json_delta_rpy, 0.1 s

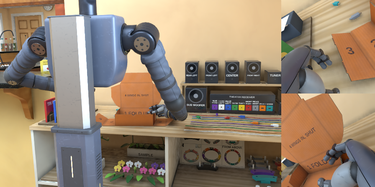R 598 -121 71, 2 98 -20, 99 1 13, 38, tips 15 20 124, 24 74 125, 6 73 125, -9 41 66, -21 39 59. L 494 244 43, 2 -16 -99, -97 -22 1, 52, tips 15 -13 124, 24 -80 125, 6 -80 125, -10 -40 66, -22 -39 60. Base. Camera -1089 -504 479, 95 25 -17, 25 -97 -3

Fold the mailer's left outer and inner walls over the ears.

{"right": {"grip": 0.42}, "left": {"position": {"x": 0.2, "y": -5.7, "z": -7.0}, "rotation": {"roll": -1.5, "pitch": 0.1, "yaw": 0.0}}}
